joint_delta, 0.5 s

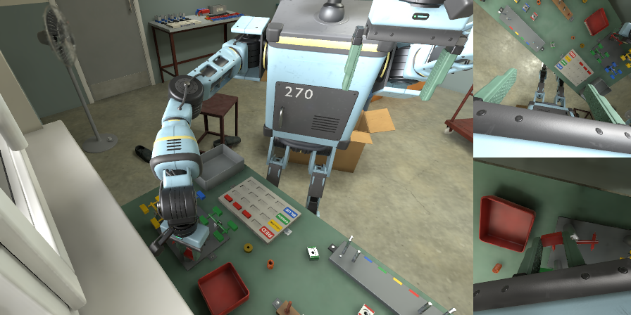R joints 97 21 -109 49 100 -70 33, 614 -245 876, 0 -1 -100, -12 -99 1, 33. L joints 134 16 -82 66 -67 116 -122, 474 98 1338, -1 0 -100, 0 -100 0, 110. Torso joints 493. Base. Camera 921 -23 1509, -74 -22 -64, -29 96 1

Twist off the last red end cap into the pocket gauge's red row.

R557582453856419543912467 L501500500501500500501500 B500500500
